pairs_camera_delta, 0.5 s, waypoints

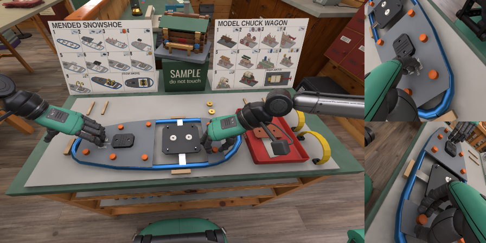R 107 88 459, 0 64 77, -100 -4 3, 19, tips 15 29 124, 24 63 126, 6 64 125, -10 40 66, -21 39 60. L -344 69 462, -24 62 75, -97 -10 -23, 96, tips 15 29 114, 21 -122 114, 4 -122 115, -13 -123 111, -29 -119 90. Base. Head -3 43. Camera 1281, 1 -63 -77

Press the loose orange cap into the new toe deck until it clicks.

R: position x=-1 y=+0 z=+1 rotation rx=-0.1 ry=+0.1 rz=+0.0 grip=-19 thumb thumb_x=+0 thumb_y=+4 thumb_z=+0 index index_x=+0 index_y=-9 index_z=+0 middle middle_x=+0 middle_y=-5 middle_z=+0 little little_x=-1 little_y=+0 little_z=+0 | L: position x=-4 y=+5 z=+4 rotation rx=-0.7 ry=-1.6 rz=+1.3 thumb thumb_x=+1 thumb_y=+0 thumb_z=+0 index index_x=+0 index_y=+0 index_z=+0 middle middle_x=+0 middle_y=+8 middle_z=+3 ring ring_x=+0 ring_y=+0 ring_z=+0 little little_x=+0 little_y=+0 little_z=+0 | base forward=+0 left=+0 turn_left=+0.0
